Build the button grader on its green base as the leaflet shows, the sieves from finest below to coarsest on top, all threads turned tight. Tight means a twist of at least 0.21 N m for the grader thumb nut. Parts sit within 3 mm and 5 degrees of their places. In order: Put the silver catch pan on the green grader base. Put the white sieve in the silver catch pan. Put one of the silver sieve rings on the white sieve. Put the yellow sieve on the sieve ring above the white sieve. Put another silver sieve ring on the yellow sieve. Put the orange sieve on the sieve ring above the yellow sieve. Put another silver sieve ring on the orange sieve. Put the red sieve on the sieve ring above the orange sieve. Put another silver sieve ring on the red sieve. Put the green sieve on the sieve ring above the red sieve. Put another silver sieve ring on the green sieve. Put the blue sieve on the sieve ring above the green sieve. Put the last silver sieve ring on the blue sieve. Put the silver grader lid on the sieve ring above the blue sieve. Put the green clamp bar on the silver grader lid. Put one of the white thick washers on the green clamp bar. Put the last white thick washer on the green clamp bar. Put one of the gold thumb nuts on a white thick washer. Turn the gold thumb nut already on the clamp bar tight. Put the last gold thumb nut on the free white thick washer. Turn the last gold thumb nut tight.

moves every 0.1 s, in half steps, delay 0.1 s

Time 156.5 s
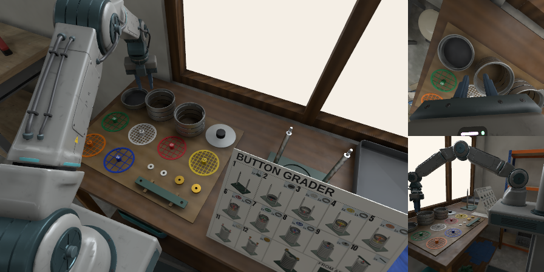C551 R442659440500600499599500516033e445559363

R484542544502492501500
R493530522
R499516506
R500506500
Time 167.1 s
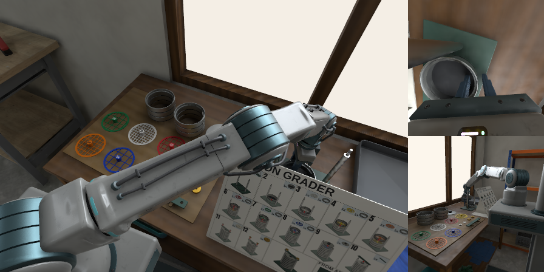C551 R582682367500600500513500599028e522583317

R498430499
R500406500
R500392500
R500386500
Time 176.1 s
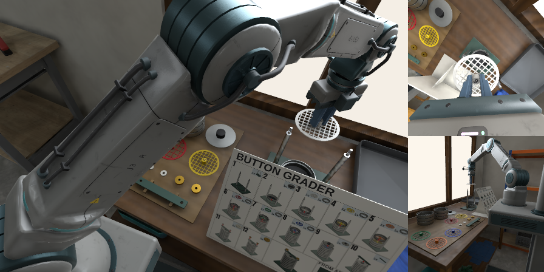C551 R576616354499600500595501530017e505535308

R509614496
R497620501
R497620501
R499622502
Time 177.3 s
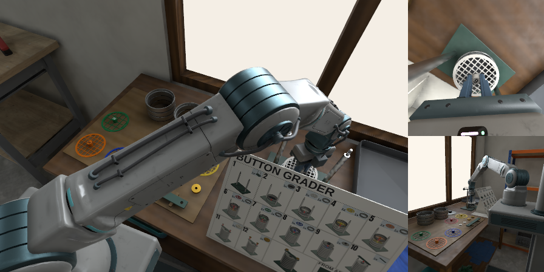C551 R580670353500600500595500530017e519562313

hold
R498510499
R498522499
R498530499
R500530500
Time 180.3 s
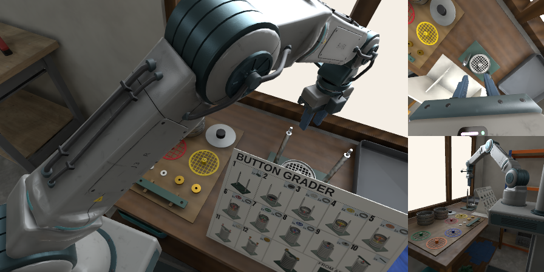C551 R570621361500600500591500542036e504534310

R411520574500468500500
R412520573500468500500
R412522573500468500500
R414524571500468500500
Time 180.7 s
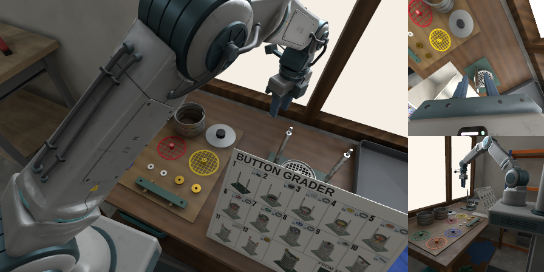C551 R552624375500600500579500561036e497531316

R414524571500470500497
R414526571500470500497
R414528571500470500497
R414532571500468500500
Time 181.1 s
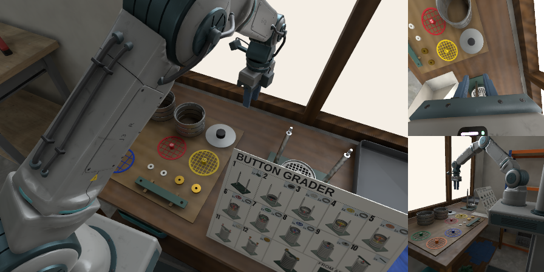C551 R534629390500600500564500577033e492532323

R414532571502470501500
R416536570502470501500
R417540569500470500500
R417542569500470500500
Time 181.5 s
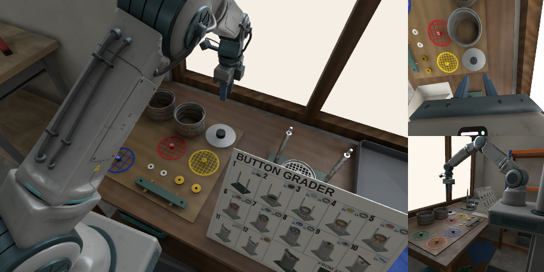C551 R517636404500600500546500589033e487536332

R418546567500470500500
R419548565500470500500
R424550561500472500500
R433552555502476501500
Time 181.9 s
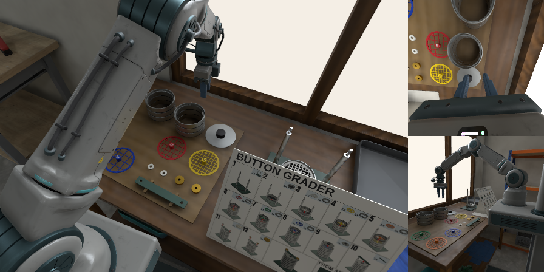C551 R500645417500600499526501597033e482544343

R451548540502484501500
R472540523500492500500
R489524510501496498500
R499510502
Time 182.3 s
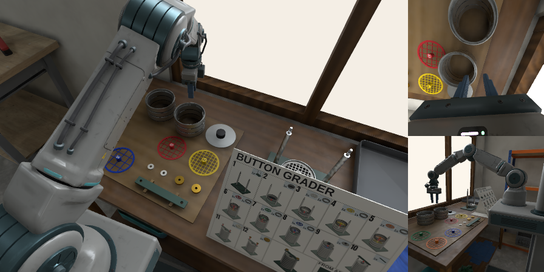C551 R489654426500600499514501599033e478553350

hold
R501500498
hold
R500502500
R501508498
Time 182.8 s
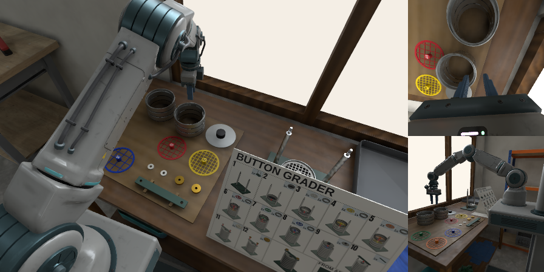C551 R489656426501600500513500599033e478553351

R501518498
R502536497499500502500
R502550497
R502556497
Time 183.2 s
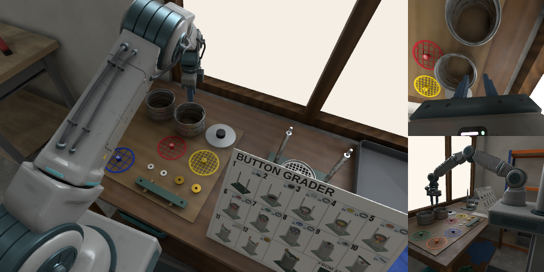C551 R489659426500600500513500599033e479555352

R499550497
R498536499
R500526500
hold
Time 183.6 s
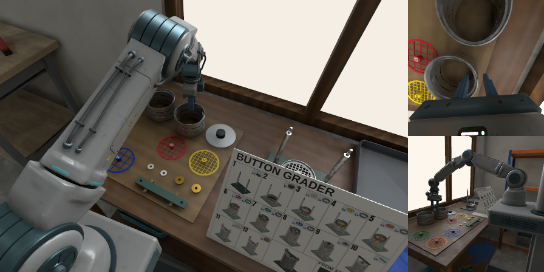C551 R489670425500600500513500599033e480561354

hold
R500500500
hold
hold
R500500500500500500467
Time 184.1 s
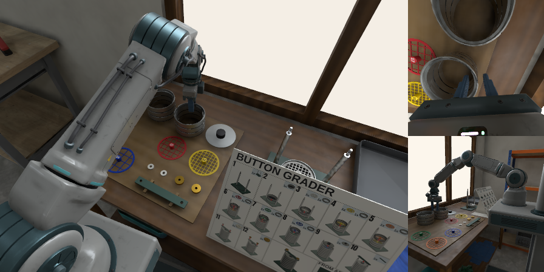C551 R489671425500600500513500599033e480562354

hold
hold
hold
R500492500
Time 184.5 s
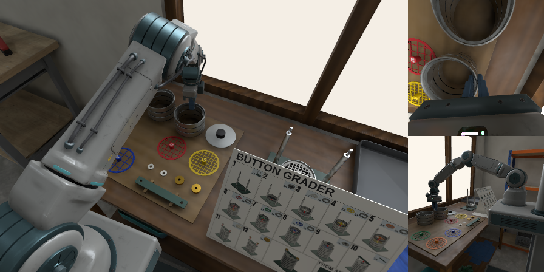C551 R489671425500600500513500599008e480562354

R501480498
R509458494
R524436484
R546420472
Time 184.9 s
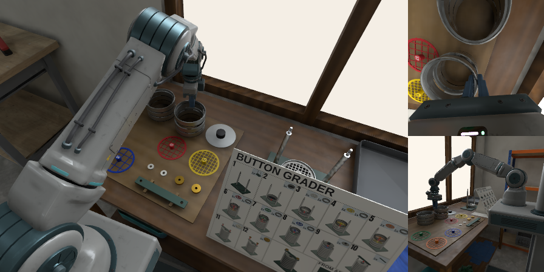C551 R490666425500600500513500599008e480560353

R564422457
R577428449
R580432446
R582432447
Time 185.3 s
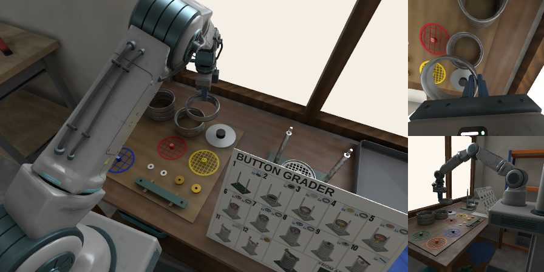C551 R504651416500600500513500599008e485549344

R583432446
R583434446
R584436444
R584438444
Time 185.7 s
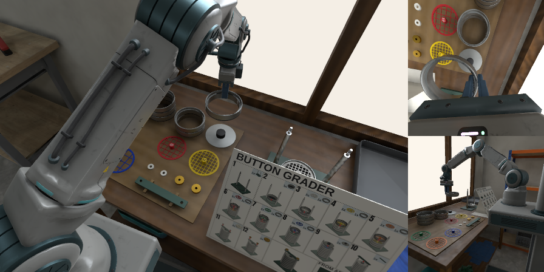C551 R520637406500600500513500599008e491541333

R587440443
R588446442
R591450441
R592454439
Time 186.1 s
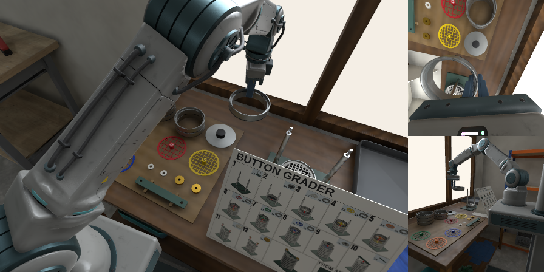C551 R538626394500600500513500599008e497537324

R592458439
R593464438
R596468437
R597472435
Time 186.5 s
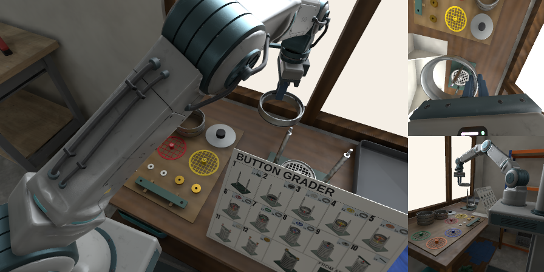C551 R557617382500600500513500599008e503538317

R596474437
R590492443
R579528448
R556570462
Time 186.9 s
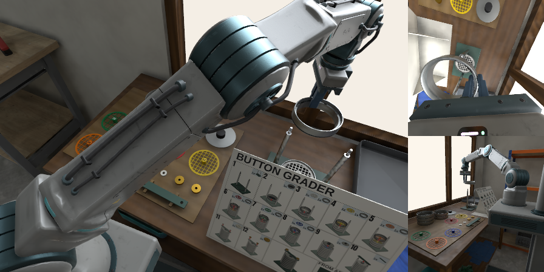C551 R576614370499600500513500599008e510544313

R528598482
R506612494
R498618499
R500618500501500498500
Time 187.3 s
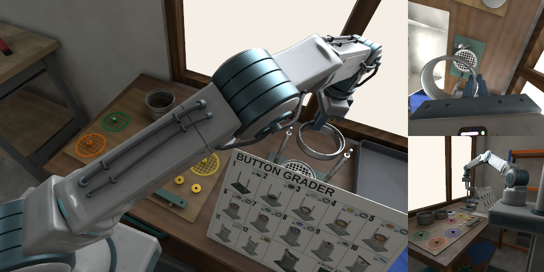C551 R582634366499600500513500599008e516554312

R499618502
R499612502
R498606499
R499586497
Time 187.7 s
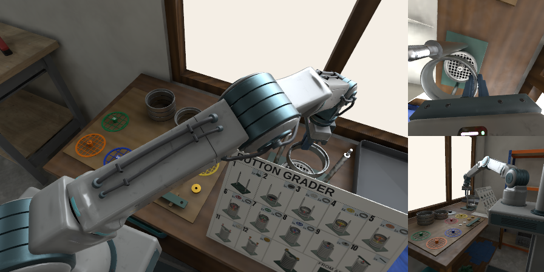C551 R582658367500600500513500599008e520564314

R498558499
R499530502
hold
hold
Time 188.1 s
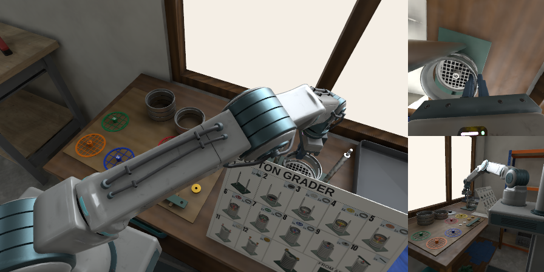C551 R582669367500600500513500599008e521572315

hold
hold
R500510500
R502520501
R502528501
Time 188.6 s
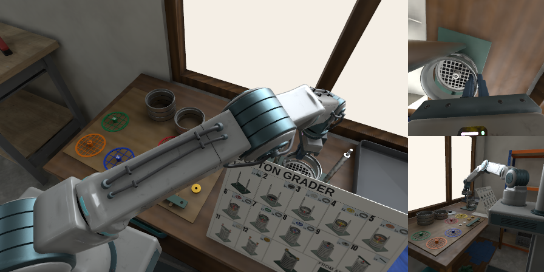C551 R582669367500600500513500599008e521572315

R500526500
R498524499
R500518500
hold
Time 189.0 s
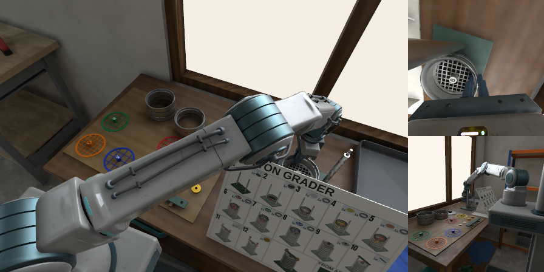C551 R582675367500600500513500599008e522576316

hold
hold
R500502500500500500520
hold
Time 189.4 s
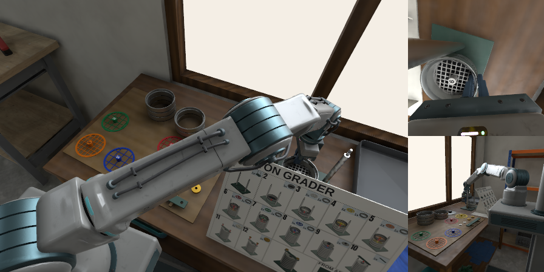C551 R582676367500600500513500599008e522578316

hold
hold
R500496500
R500486500
R500470500
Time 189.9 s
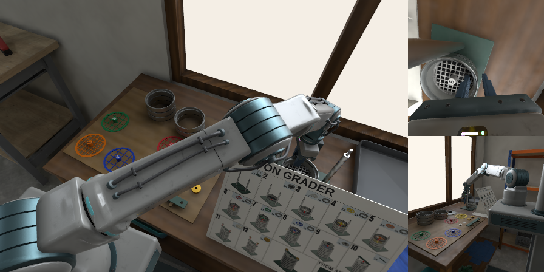C551 R582676367500600500513500599028e522578316

R500442500
R500416500
R500392500
R498386499
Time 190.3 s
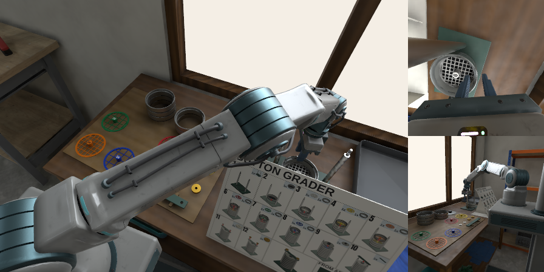C551 R582665367500600500513500599028e521570315

R500382500
R500382500
R496382500500502500500
R486386500500506500500
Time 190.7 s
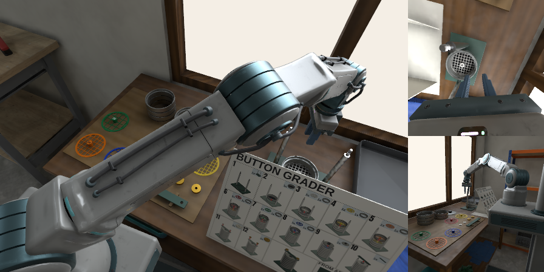C551 R582642367500600500513500599028e517557313

R461402502500516500500
R434424504500528500503e459418479
R412460505499536502500
R404492504499538502500
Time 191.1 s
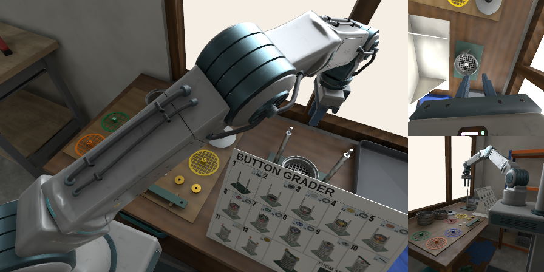C551 R575622367501600500523500597031e511543310

R400516506499540502500
R398522505500540500504
R399528503500540500500
R399536503502542501500
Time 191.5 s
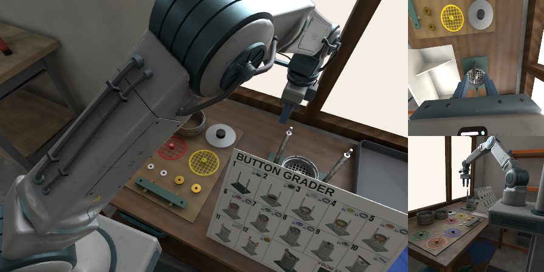C551 R555623368500600500549500587035e500529308

R400546506501542503500
R401552504499540502503
R401558504499540502500
R401562504500540500500
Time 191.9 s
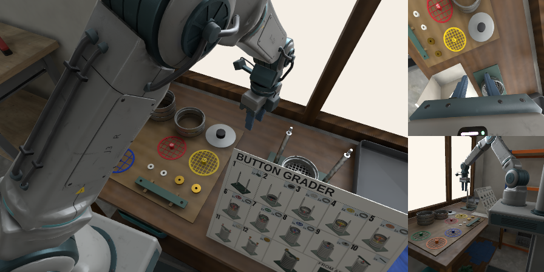C551 R534632368500600500572500569038e491523310

R404566504500540500500
R405570505500538500503
R415578504500534500500
R425586503500530500500
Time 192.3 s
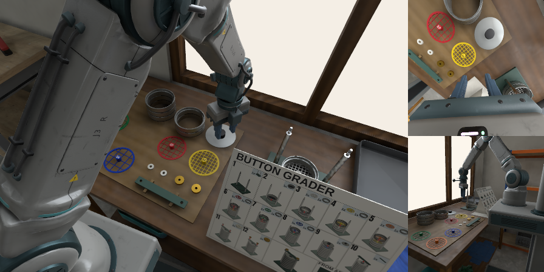C551 R514645369500600500588500547041e484522318

R445592501499522502500
R462590500499514502500
R483570501500508500500
R493544500
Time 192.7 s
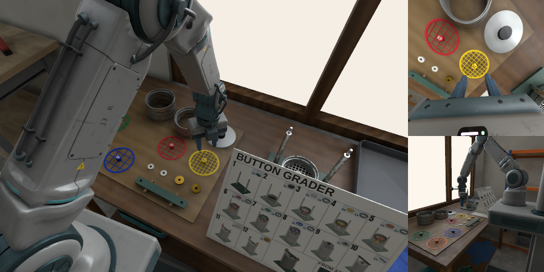C551 R502663369500600500595501531041e483529329

R500520500
R500506500
hold
hold
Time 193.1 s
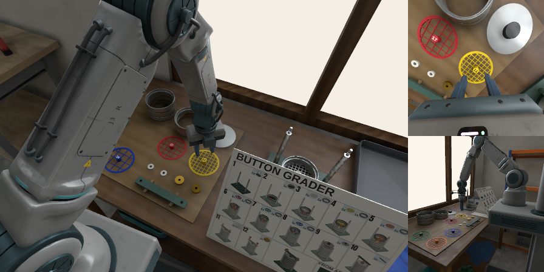C551 R502669369500600500595500530041e483533332

hold
R500514500
R500530500
R498554499
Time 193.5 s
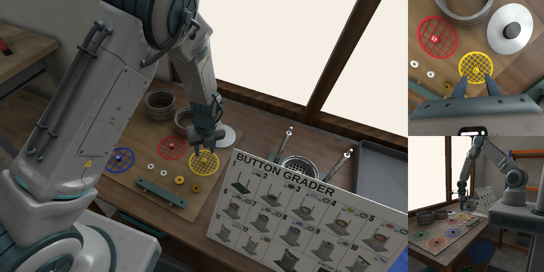C551 R502671369500600500595500530041e484533333

R498568499
R498562499
R500542500
R500520500
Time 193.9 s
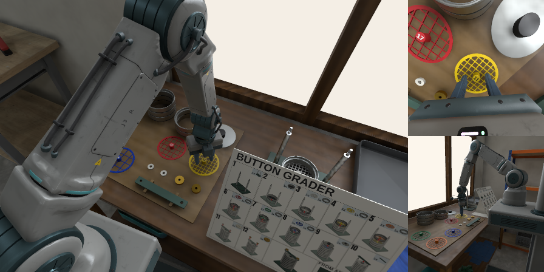C551 R501683369500600500595500530041e486542338

hold
hold
hold
R501500498500500500460
hold
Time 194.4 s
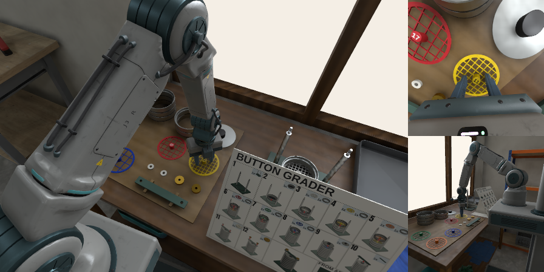C551 R501684369500600500595500530041e487544340

hold
hold
R500492500
R500480500
